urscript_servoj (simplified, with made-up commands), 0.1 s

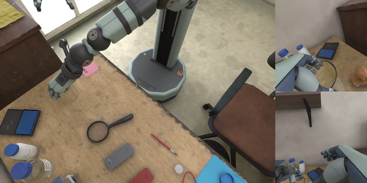R joints 135 70 63 138 40 39 9, 513 -182 315, 58 64 -51, 81 -51 29, 81, tips 13 -10 103, 18 89 104, 3 90 105, -11 90 102. L joints 109 -16 18 46 1 -21 19, 687 -88 122, -3 -39 -92, -100 9 0, 62, tips 13 -2 105, 18 -77 105, 3 -78 105, -11 -74 102. Torso joints 648. Camera 751 316 652, -36 -26 -90, -57 82 0
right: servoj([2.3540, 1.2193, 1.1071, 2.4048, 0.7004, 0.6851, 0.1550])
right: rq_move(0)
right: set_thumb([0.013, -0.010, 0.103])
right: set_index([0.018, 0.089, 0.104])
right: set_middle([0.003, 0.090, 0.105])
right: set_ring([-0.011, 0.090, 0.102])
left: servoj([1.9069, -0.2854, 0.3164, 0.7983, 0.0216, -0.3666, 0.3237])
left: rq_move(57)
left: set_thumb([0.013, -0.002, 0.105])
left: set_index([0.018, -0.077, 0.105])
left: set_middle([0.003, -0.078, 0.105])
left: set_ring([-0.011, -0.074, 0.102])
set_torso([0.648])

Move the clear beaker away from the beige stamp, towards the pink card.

right: servoj([2.3553, 1.2204, 1.1075, 2.4068, 0.7022, 0.6854, 0.1564])
left: servoj([2.0356, -0.2719, 0.3496, 1.0472, 0.0881, -0.2270, 0.4014])
left: rq_move(104)
left: set_thumb([0.012, -0.023, 0.104])
left: set_index([0.018, -0.065, 0.105])
left: set_middle([0.003, -0.071, 0.105])
left: set_ring([-0.010, -0.071, 0.102])
